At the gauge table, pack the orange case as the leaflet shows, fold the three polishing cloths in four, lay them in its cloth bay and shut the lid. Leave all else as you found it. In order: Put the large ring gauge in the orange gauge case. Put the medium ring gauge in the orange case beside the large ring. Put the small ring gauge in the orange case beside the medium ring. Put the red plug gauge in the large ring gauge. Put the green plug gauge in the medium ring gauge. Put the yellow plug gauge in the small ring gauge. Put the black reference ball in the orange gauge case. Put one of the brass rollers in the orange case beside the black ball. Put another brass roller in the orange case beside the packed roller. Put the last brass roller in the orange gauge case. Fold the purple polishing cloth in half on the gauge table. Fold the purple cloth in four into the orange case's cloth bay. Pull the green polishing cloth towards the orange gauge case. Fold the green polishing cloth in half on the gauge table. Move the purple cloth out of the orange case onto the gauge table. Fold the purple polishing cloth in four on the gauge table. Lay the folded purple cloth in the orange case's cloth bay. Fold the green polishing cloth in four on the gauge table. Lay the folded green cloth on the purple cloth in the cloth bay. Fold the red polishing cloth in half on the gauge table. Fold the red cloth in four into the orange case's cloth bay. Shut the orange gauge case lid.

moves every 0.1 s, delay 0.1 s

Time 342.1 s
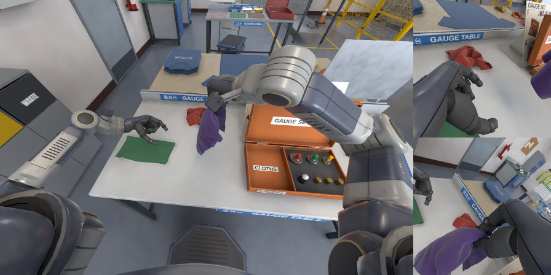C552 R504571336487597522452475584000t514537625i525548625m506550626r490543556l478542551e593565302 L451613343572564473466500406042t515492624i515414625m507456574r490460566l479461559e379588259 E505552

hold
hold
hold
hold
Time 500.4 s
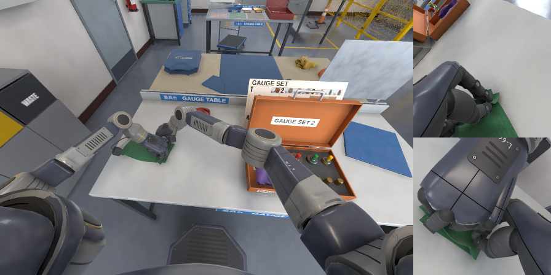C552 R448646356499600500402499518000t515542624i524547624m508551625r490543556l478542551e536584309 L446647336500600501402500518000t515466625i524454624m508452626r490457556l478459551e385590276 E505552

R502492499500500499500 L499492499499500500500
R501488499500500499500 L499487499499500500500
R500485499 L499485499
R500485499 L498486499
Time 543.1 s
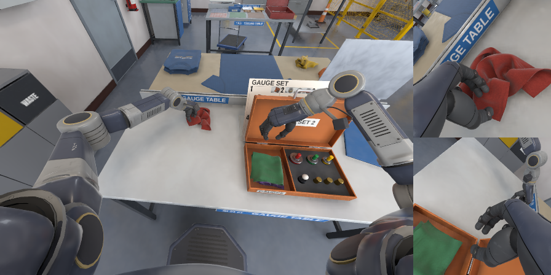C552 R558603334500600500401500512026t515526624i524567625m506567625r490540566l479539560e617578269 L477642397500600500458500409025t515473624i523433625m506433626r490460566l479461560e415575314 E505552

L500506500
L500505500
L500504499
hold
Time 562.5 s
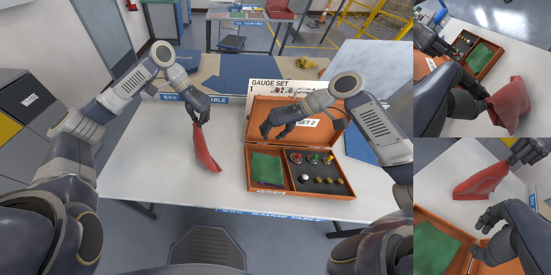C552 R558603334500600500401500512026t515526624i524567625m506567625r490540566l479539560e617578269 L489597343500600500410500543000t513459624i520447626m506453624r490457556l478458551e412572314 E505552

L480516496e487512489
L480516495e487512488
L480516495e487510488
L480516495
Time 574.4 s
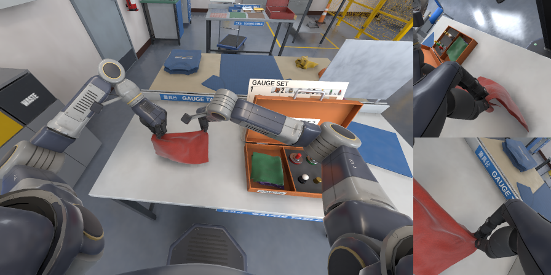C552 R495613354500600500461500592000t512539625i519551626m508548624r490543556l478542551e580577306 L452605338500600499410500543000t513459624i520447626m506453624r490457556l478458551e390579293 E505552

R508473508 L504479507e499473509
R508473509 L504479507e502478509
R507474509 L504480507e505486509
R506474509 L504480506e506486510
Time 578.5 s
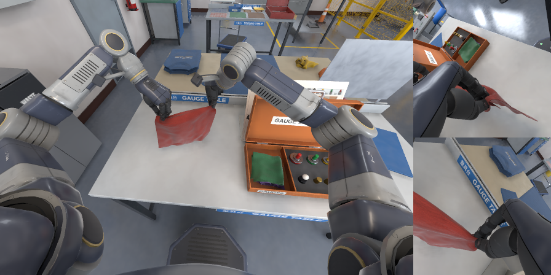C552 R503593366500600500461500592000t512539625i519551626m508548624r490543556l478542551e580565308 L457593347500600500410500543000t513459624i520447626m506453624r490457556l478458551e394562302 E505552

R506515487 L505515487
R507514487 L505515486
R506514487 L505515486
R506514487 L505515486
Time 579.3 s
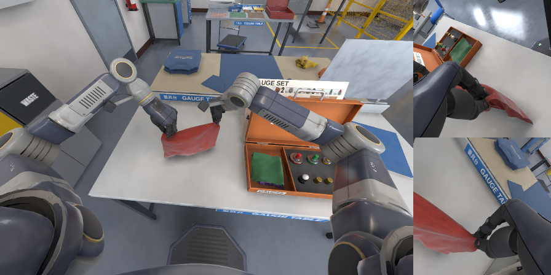C552 R508607355500600500461500592000t512539625i519551626m508548624r490543556l478542551e589575302 L462607336500600501410500543000t513459624i520447626m506453624r490457556l478458551e390572295 E505552

R506513486 L505513485
R507513486e509506492 L505514485
R507512486 L505514486
R507512487 L505513486
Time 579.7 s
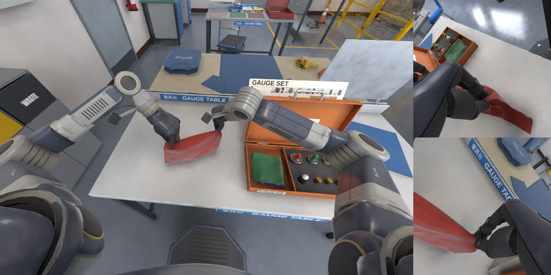C552 R510612350500600500461500592000t512539625i519551626m508548624r490543556l478542551e592578299 L464612331500600501410500543000t513459624i520447626m506453624r490457556l478458551e389575293 E505552

R506513486 L505513485
R506513486 L505513485
R506512486 L506513485
R507512486 L506513485
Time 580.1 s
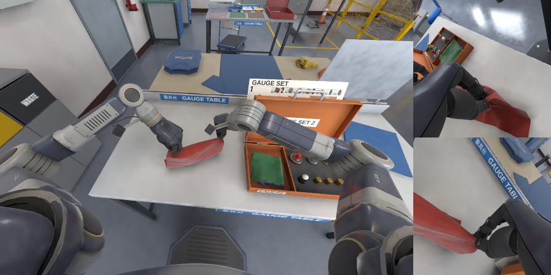C552 R512618344500600500461500592000t512539625i519551626m508548624r490543556l478542551e596583294 L466618325500600501410500543000t513459624i520447626m506453624r490457556l478458551e388581289 E505552

R507512486 L505513485e498506494
R506512486 L505512485
R506512486 L505512485
R507511486 L506512485
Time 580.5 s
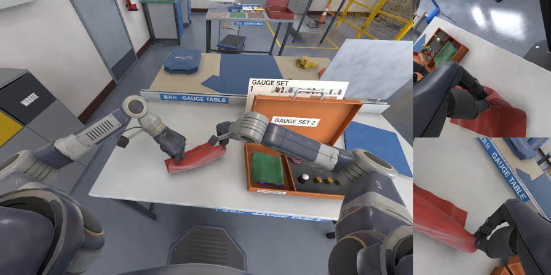C552 R515624338500600500461500592000t512539625i519551626m508548624r490543556l478542551e599587290 L469624319500600501410500543000t513459624i520447626m506453624r490457556l478458551e388583287 E505552

R506510487e508505489 L505510485
R505508488e507503491 L504508487
R504506490 L503507490
R504505493 L503505492
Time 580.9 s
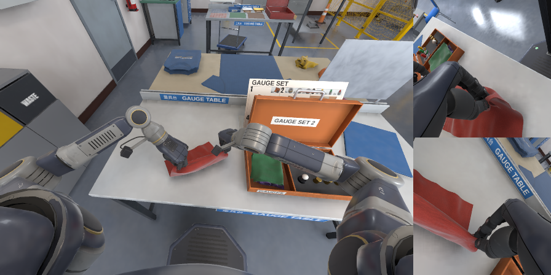C552 R517627334500600500461500592000t512539625i519551626m508548624r490543556l478542551e601589286 L471627315500600501410500543000t513459624i520447626m506453624r490457556l478458551e387586285 E505552

hold
hold
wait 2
R499500501502501501500 L498501500502500501500
R497500503504501502500 L496501501504500502500
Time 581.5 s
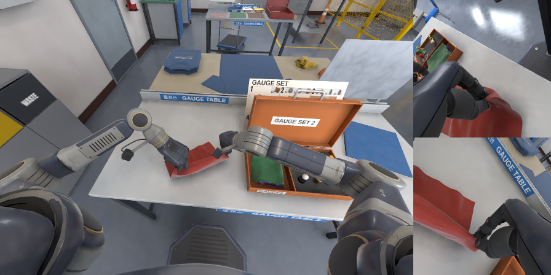C552 R517628333500600500461500592000t512539625i519551626m508548624r490543556l478542551e602590285 L471628314500600500410500543000t513459624i520447626m506453624r490457556l478458551e387587284 E505552

R495502505506500503500 L494502503505500502500
R493503507507500503500 L493503504507499503500
R493503508507500503500 L493504504507499504500
R493504507508500503500 L493504505507500503500
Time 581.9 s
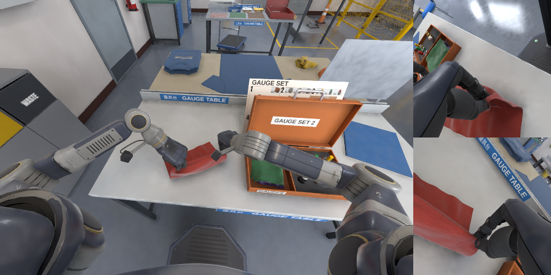C552 R514629336496600508462492592000t512539625i519551626m508548624r490543556l478542551e601593283 L469629316497600508409494542000t513459624i520447626m506453624r490457556l478458551e386586282 E505552

R493505507508500503500 L493505505507500503500
R493505507507500503500 L493505505507500503500
R494505508506500503500 L493506505507500503500
R494506508506500503500e497508496 L494507505507500503500e497497497
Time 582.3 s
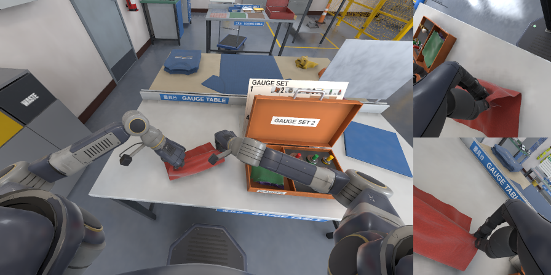C552 R511631340492598518463480591000t512539625i519551626m508548624r490543556l478542551e599598281 L466631319492598518410485541000t513459624i520447626m506453624r490457556l478458551e385585281 E505552

R494507507507500502500e496508495 L494507505506500503500
R495507507507500502500e495510493 L494507505506500503500
R495507507507500503500e495512492 L495507505506500503500
R495508507506500503500 L495507505507500502500
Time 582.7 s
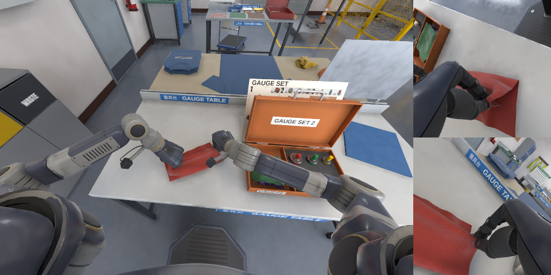C552 R508635343489596527463471588000t512539625i519551625m508548624r490543556l478542551e598602279 L463635322488596527411478539000t513459624i520447626m506453624r490457556l478458551e384585279 E505552

R495507507506500503500 L495508505507501502500
R495507507507500503500 L495508504506501503500
R496507506507501503500 L496507504506500503500
R497507505505500502500 L497506503505500502500
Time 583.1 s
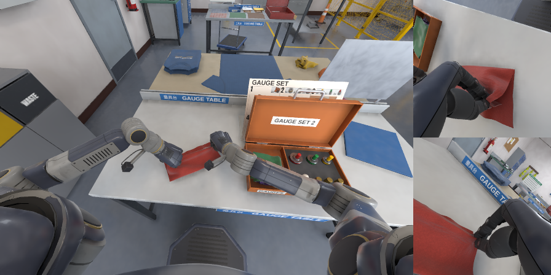C552 R505638347485592536465461585000t512539625i519551625m508548624r490543556l478542551e595607275 L461638325485592536412471537000t513459624i520447626m506454624r490457556l478458551e383585277 E505552

R498505503504500502500 L497504502504500501500
R499503502503500501500 L498503501503500501500
hold
R500500500
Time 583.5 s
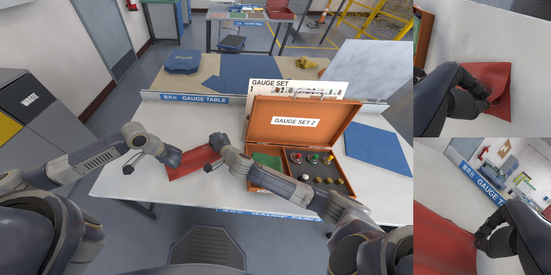C552 R504640349483589541466455583000t512539625i519551625m508548624r490543556l478542551e593611272 L459640327483589542413467535000t513459624i520447626m506454624r490457556l478458551e383586276 E505552

hold
hold
R500498499502500501500 L500499499501499504500
R499498500503500502500 L500499500502499509500
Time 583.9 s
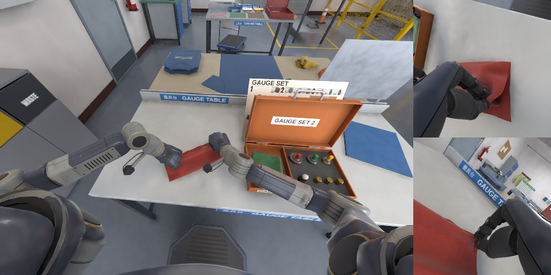C552 R504640350482589542466454582000t512539625i519551625m508548624r490543556l478542551e593611272 L459640327482589542413466535000t513459624i520447626m506454624r490457556l478458551e383586276 E505552

R499498500504500502500 L501499499503500513500
R499498500504500501500 L501499499503500516500
R499499500503500501500 L501499499503500516500
L500499500503500514500
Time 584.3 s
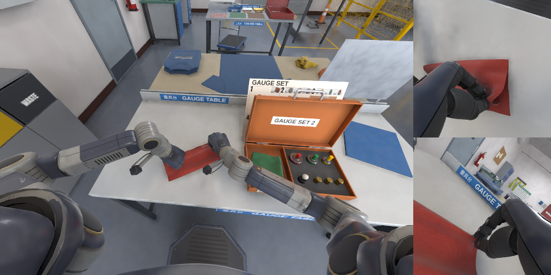C552 R502639350480586547467449580000t512539625i519551625m508548624r490543556l478542551e592614269 L459640328464582545422447533000t513459624i520447626m506454624r490457556l478458551e386582286 E505552

R501501499 L500500500503500512500
R501502499 L500500499503500510500
R502503500 L500500499502500508500
R502503500 L500500499501500507500
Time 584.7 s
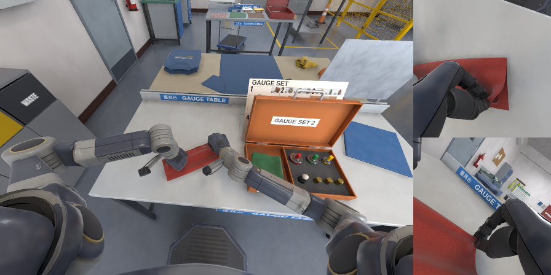C552 R502640350480586547467449579000t512539625i519551625m508548624r490543556l478542551e591615267 L458639328451572549432433531000t513459624i519447626m506454624r490457556l478458551e393579296 E505552

R502503499
R503503499 L500501498500500502500
R503503499 L500503498
R502502499 L500506498
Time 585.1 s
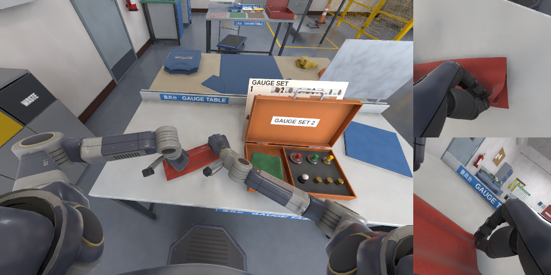C552 R503642350480586547467449579000t512539625i519551625m508548624r490543556l478542551e591615266 L458640328447569550436429530000t513459624i519447626m506454624r490457556l478458551e396578299 E505552

R502502499 L500507498
R503503499 L501507497
R503503499e502499499 L501506496
R503502499e502499500 L501504497
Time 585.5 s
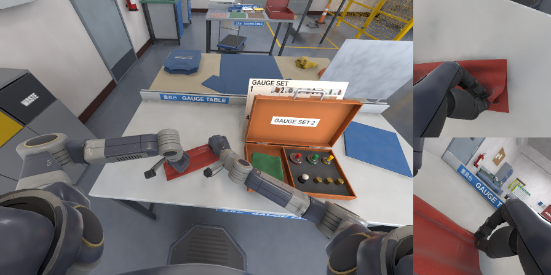C552 R503643349480586547467449579000t512539625i519551625m508548624r490543556l478542551e591616265 L459643328447569550436429530000t513459624i519447626m506454624r490457556l478458551e396580300 E505552

Re501499500 L502503497
R502500499
L500501498
hold
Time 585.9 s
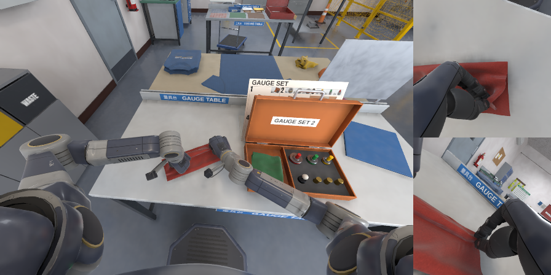C552 R503644349480586547467449579000t512539625i519551625m508548624r490543556l478542551e591616265 L460644327447569550436429530000t513459624i519447626m506454624r490457556l478458551e397581300 E505552

R501500500
hold
Rt506529488 Lm499509495
Rt505517494i502492497m499499498r500499502l500499501 L499500498t504486494i502510496m500499499r500501502l500501501
Rt504493499i503508501m500517502r500498505l501498505 L498500499t502510500i503493500m501484502r500501503l501501503
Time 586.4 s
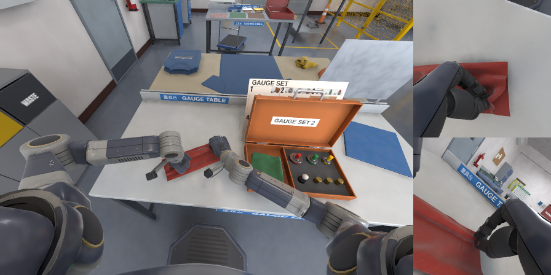C552 R503644349480586547467449579000t512538625i519551625m507548624r490543556l478542551e591616265 L460644327447569550436429530000t513459624i520447626m506454624r490457556l478458551e397581300 E505552

R500499500t503477500i504525501m501530503r500496507 L497500499t502524501i503475500m501465504r500502508l501502507
Rt502473500i502529499m499528502r500498507l501499507 Lt501529501i501474499m501468502r500501505l501501505
R499498499t500478500i502526499m498520500r500499505 L499499499500500500500t500524500i500479498m500472499l500501503
R499499498t500485500i501511499m498508499r500501503 L500500498t500511499i500482498m499478498r500500502l500500502
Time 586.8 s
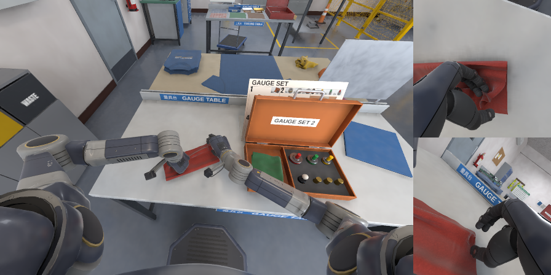C552 R504643350480586548467448579038t515522624i523575626m507576626r490540563l479539557e591616265 L459643328447569550436429529036t516481625i523430625m506430625r490459563l479460557e396580299 E505552

R499500499t500488499r500500502 Lt499503499i501483498m499480499
R499499499t500489500i500499500 L501502499i501485499m500482500r500500502
R499498499t501489500 L501501499i501485500m500483501r500500502l500500502
R500496499i500499500 L501499498i502487501m501484502
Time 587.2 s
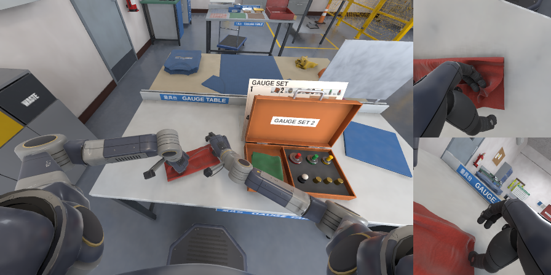C552 R503642350480586547467449579052t515514624i524581626m506581625r490540566l479540559e591615266 L458642328447569550436429529052t515487624i523421623m506420622r490459564l478461558e396580299 E505552

R500493499 L502496498
R500490499 L502494498i502491501m501490502
R500488499499499499500t500502501 L502491497500500498500i501494501e499493501
R499487500497497497500t499506501 L503488497499500495500i501499501m500499501e493494496
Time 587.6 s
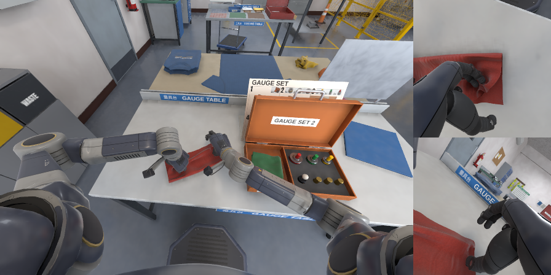C552 R503639349480586547467449580059t516507624i524580626m506581625r490540566l479540559e592614267 L459639327447569549436430530063t515487624i524410624m506409625r490459566l478461560e396579299 E505552

R498485501494495495500 L503485496498500491500i500506501m500507501
R498484502491493493500 L503485495497500487500i499510501m500511501
R497483503490491492500t500502500e510452542 L504485495497500485500m500510500
R497484502490490492500e506448539 L505486495497500485500i499505500
